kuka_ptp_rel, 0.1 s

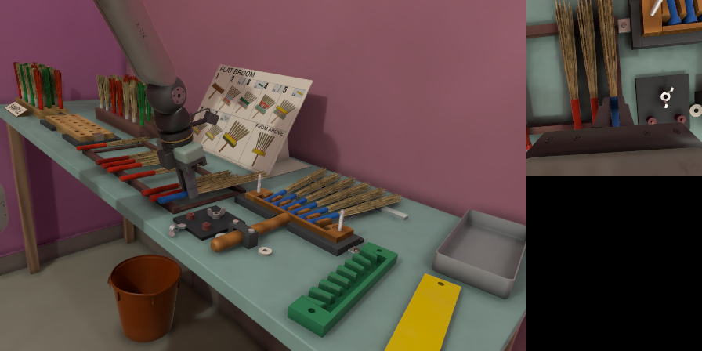R joints -25 33 10 117 -15 16 9, 463 282 36, 20 16 -97, 61 -79 0, 12. Torso joints 534. Camera 513 -521 373, 13 93 -34, 99 -11 8

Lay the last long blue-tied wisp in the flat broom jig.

PTP_REL {A1 1.37, A2 -1.64, A3 0.95, A4 -1.32, A5 0.96, A6 2.98, A7 -0.61}
GRIP(0.4)
